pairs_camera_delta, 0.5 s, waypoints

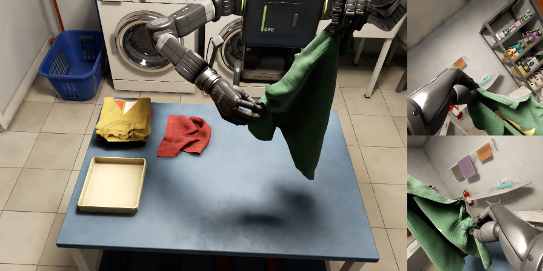R 150 -64 974, 90 35 26, 0 60 -80, 0, tips 16 41 124, 22 52 126, 4 48 125, -12 47 122, -28 49 109. L 289 -232 820, -18 96 22, 23 -17 96, 0, tips 16 -50 123, 23 -56 127, 3 -49 126, -13 -48 122, -28 -48 109. Base. Camera 1034, 2 -69 -73

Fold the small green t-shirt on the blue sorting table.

R: position x=-20 y=-34 z=-35 rotation rx=-8.5 ry=-11.5 rz=+9.5 thumb thumb_x=+6 thumb_y=+43 thumb_z=-28 index index_x=-4 index_y=-29 index_z=-16 middle middle_x=+1 middle_y=-13 middle_z=-8 ring ring_x=+0 ring_y=+0 ring_z=+0 little little_x=+0 little_y=+0 little_z=+0 | L: position x=+35 y=+8 z=+0 thumb thumb_x=+6 thumb_y=-39 thumb_z=-27 index index_x=-5 index_y=+33 index_z=-17 middle middle_x=+3 middle_y=+13 middle_z=-8 ring ring_x=+0 ring_y=+0 ring_z=+0 little little_x=+0 little_y=+0 little_z=+0 | base forward=+0 left=+0 turn_left=+0.0
